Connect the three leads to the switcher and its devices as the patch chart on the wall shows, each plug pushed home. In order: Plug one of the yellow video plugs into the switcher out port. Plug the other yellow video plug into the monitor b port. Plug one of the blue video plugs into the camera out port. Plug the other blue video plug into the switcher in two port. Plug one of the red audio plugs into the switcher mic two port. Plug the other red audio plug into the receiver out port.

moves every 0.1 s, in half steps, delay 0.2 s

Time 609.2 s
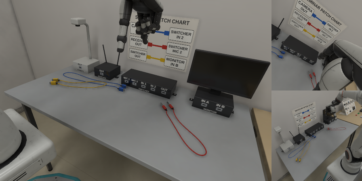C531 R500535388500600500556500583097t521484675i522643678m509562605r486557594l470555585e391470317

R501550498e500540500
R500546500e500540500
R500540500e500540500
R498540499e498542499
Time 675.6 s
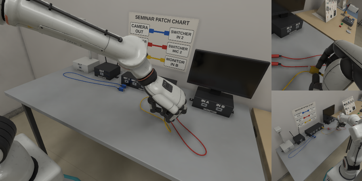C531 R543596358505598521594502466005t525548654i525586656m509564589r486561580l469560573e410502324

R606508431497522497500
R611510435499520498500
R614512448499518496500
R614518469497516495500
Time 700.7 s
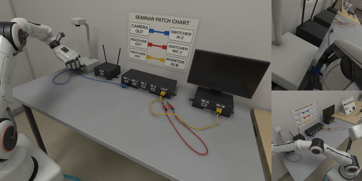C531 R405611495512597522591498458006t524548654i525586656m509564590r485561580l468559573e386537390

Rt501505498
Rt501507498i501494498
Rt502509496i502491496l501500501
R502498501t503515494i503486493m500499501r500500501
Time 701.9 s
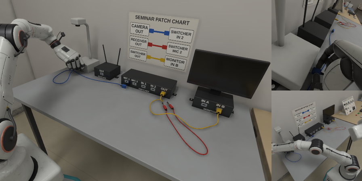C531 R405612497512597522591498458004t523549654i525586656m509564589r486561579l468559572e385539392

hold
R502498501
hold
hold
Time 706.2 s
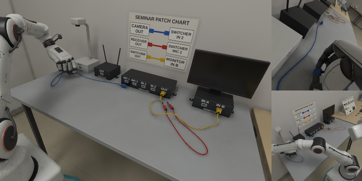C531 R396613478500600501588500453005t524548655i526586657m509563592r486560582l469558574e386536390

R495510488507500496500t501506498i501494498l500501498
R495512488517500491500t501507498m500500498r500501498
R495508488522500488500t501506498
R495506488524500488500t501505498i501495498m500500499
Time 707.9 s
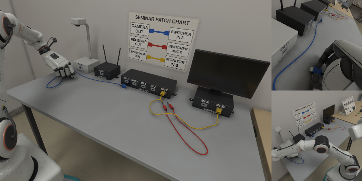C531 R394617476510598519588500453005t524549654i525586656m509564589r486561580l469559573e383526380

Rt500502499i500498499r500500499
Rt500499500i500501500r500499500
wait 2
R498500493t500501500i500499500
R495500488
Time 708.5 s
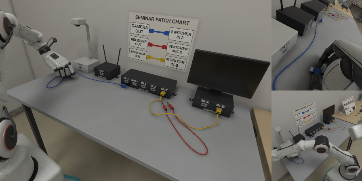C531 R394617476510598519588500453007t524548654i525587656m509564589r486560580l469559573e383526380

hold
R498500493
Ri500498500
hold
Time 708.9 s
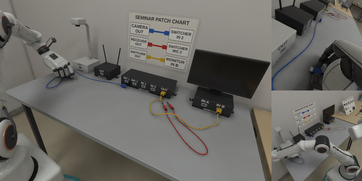C531 R394617474510598519588500453006t524548654i525587656m509564589r486560580l469559573e383525379

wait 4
Rt500502500
Rt500501500
Rt500500501i501500500
hold
R499500496
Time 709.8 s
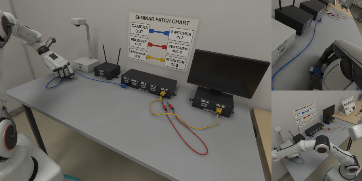C531 R394617474510598519588500453006t524548654i525587656m509564589r486560580l469559573e383525379

R495500488t500499500i500500499
R495500488t499499500i499500499
R498500493
Rt499499500
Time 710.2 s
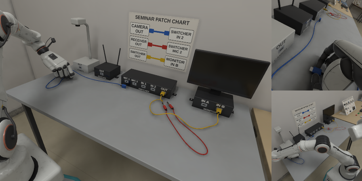C531 R393617473510598519588500453007t525547654i525588656m509564589r486560580l469559573e383524378

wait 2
Rt499499501i500501501
Rt499497501i500502501
hold
R498500493i500502500
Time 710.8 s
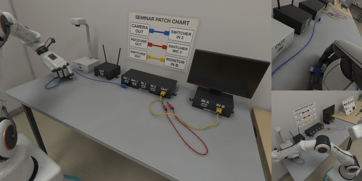C531 R393617473510598519588500453008t524547654i525588656m509564589r486560580l469559573e383524378

R495500488
R495500488t500498500
hold
hold
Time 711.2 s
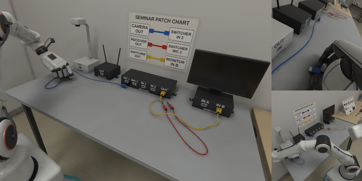C531 R392617472510598519588500453010t524545654i525590656m509564589r486560580l469559573e383524377

Rt500499501
Ri499500501m500499504r500499503l500499503
Rt500504501i500496501m500498516r500497514l501496512
hold
Ri500495500
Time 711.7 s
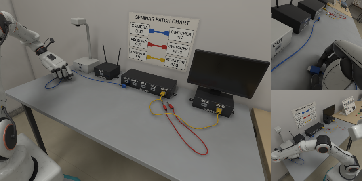C531 R392617471510598519588500453009t524545654i525589656m509562595r486558585l469557577e383524377

Rt500498500i500499500
Rt501502498i501496498m500500499r500500499l501501499
Rt501505498i501494497m500500495r500500496l501501496
Rt501508497i501492496
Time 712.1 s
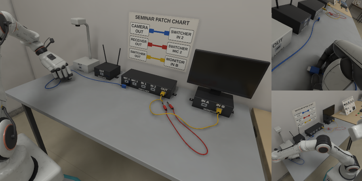C531 R392617471510598519588500453006t524546654i525586656m509561605r486557594l470555584e383524377

Rm500500495r500500496l501501496
R501498498i501494498m500500495r500500496l501501496
Rt500504499i500497499r500500496
Rt500502500m500500496r500501496l500501497
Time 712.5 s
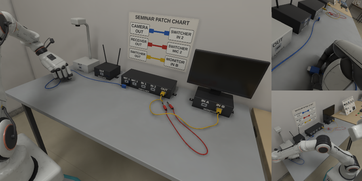C531 R392618471510598519588500453004t525548653i525585656m509562598r486557588l470557579e383524377

Rm500500496r500501496l500501497
R501492498m500500496r499501496l500501497
R501484498t500503499m500501497r499501497l500501497
R503474505
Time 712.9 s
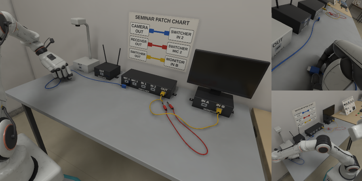C531 R392617471510598519588500453005t525547654i525585656m509562592r486558583l470558575e383524376

R509468513m500502499r500502498
R513466520
R514466523502500501500
R510476515
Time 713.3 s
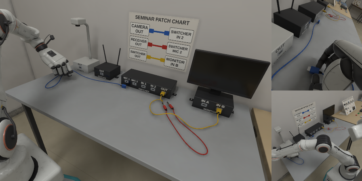C531 R393611474510598519588500452006t524547654i525585656m509564591r486560581l469559573e384524377

R505488506
hold
hold
R501498498502500499500
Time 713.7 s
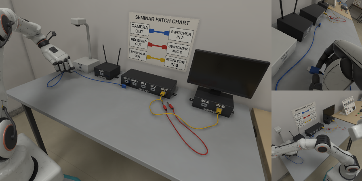C531 R395608476509598519588501453006t524547654i525585656m509564591r486560581l469559573e384524378

R506502508508500494500
R511506518515502492500
R512508522519504491500
R514506523520504489500
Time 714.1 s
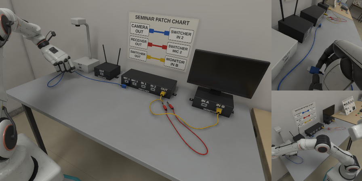C531 R396609479513596525588500452006t524547654i525585656m509564591r486560581l469559573e384525378

R514506523520502489500t501505498i501496498m500500499r499501499
R515508525517502491500t500503499i500497499
R521508535512502495500t501504499i501496499
R523508540t500503499i500497499r500501499
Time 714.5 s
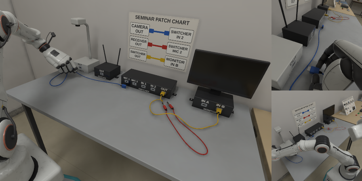C531 R399611485521590537587501450006t524547654i525585656m509564590r485560580l469559573e383526379

R517504528
R506500508t500504498i501495498
Rt500503499i500496499m500500499l500501499
hold
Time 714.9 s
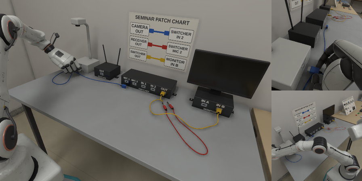C531 R403612492521590539586501450006t524547654i525585656m509564590r486561580l469559573e383529383

R501498498m500500501l501500500
R503496503i501497498r500500501l501499501
R508496507501502498500
R510498509
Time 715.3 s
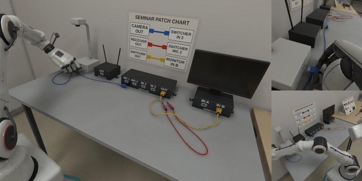C531 R403612492521590539586501450006t524547654i525585657m509564590r486561580l469559572e384529383

R507500511
R505496510
R506496508
R505498506
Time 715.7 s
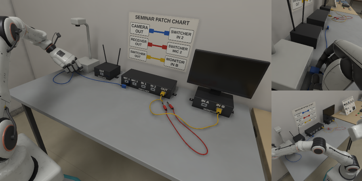C531 R405612494522590538586501449006t524547654i526585656m509564590r486561581l469559573e384532385

hold
Rt502504499i501495498m500500499r500500499
Rt502505498i501494498
Rt502508497i501492496
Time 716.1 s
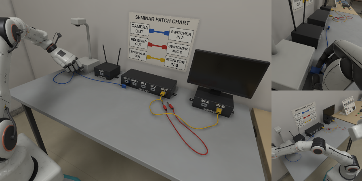C531 R405612495522589539586501449006t523547654i526585656m509564590r486561580l469559573e384532386

Rt503513495i502487494m500500501r500500501
R501496502t503518492i503482491r499500500
R500496506
R502498509t504518492m500500499
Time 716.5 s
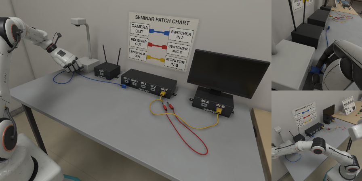C531 R405612495523589539586501449004t524549653i525585656m509564590r486561581l469559573e384532386

R503498511i504482491r500501499l500501499
R504498514
R506498516
R505496518
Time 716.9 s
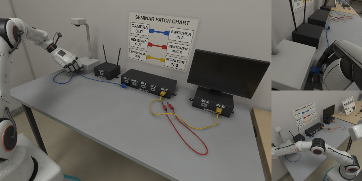C531 R405612496523589539586501448003t524550653i527585656m509564589r485561580l468560572e384534387

R502498513
R502498513
hold
hold
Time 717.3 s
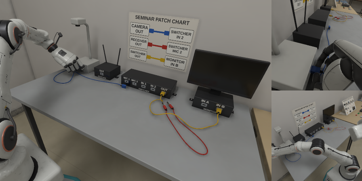C531 R405612497523589539585501448003t524551652i528586656m509564589r486561580l468560572e384535388

R502496499t503514494i501482491r500500499
R502496488t502511496i500485493
R502498488t502509497i500488495
Rt502508497i502490496
Rt501508497i501492496
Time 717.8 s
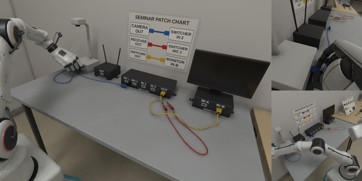C531 R406612497523589539586501449004t524549654i525585656m509564589r486561579l468560572e384533387

Rt501507497i501493497
Rt501509496i501492496
R501498502t501511496i502490496
R502498507i502490495
R501498502t501509497i502491496
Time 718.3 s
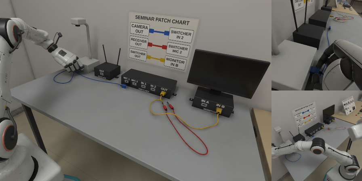C531 R406612497522590539586500449005t524548654i525585656m509564589r486561579l468560572e384534387

R499498496t502510496i502490495
R500498494
Rt501509497i501491496
Rt500505498i500494498m500500499
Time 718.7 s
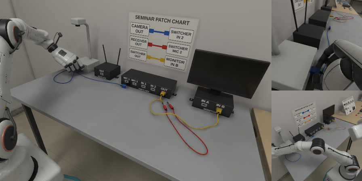C531 R406612497523589539586501449005t524549654i526585657m509564589r486561579l468560572e384534387

Ri500495498
Rt500504498i501496498
Rt500502499i500498499m500500501
Rt501500500i500501500
Rt500499500i500501500
Rt500499500i500502500
Rt500498500i500502500
Rt500495500i500505499m500499502r500499502l500499502
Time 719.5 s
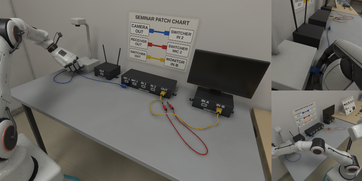C531 R406612497522589539586500449008t524546654i525587657m509564590r486561579l468560572e384533387

Rt500495500m500499508
Rt500497501i499503500m500499508r500497508l501498506
Rm499500509r500498506l502497509
Rt501500500m499499508r500496506
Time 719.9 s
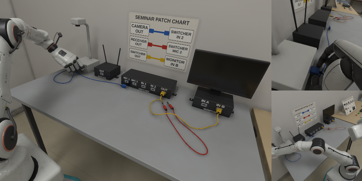C531 R406612497522589539586501449014t524541654i525592656m509562596r486559583l468558575e384533387

R501494498r500498505l500500504
R501490498m500500503l500500503
R501478498i500499500m500501502r500500503
R498466493499500502500r500501502
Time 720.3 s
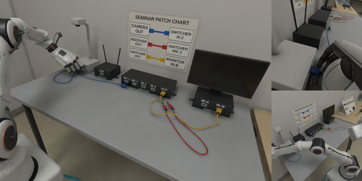C531 R406611497522589539586501449014t524541654i524592657m509561604r486556591l469556583e384533387

R489454467497502503500m500500501r500501502
R483448439496504505500r500501502
R491438412494508507500
R510432397493512508500
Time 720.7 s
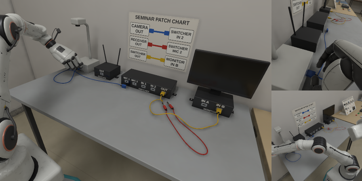C531 R404603490521590537585502448014t524541654i524592657m509562605r486557593l469556584e385527381

R540438393490520512500
R566450397490528512500
R589468412490534512500
R604480423490538512500
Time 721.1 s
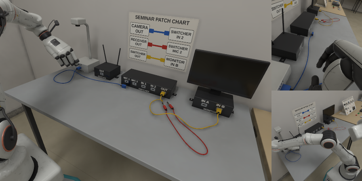C531 R411591468518593531578506437014t524541654i524592657m509562605r486557594l469556584e391515366

R617492437490542512500
R624502447490546512500
R629514459492546512500
R630526470492544512500
